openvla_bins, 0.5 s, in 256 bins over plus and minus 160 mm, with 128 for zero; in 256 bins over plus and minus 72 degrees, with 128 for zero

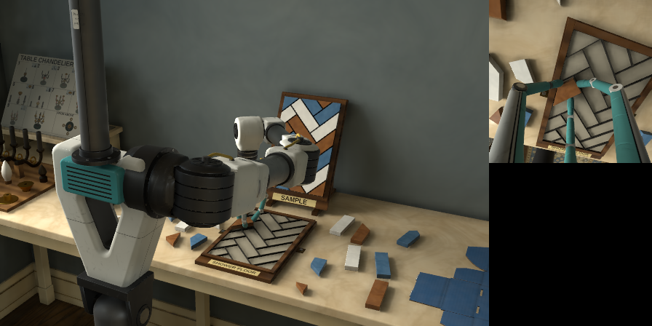R 6 174 1883, -1 93 38, 79 24 -57, 34, tips 0 -24 199, 18 10 198, -22 13 199. Base. Camera 916, 0 -92 -38

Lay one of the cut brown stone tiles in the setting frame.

128 131 130 128 128 128 28 128 128 127 128 128 128 128 128 128 128 128 128
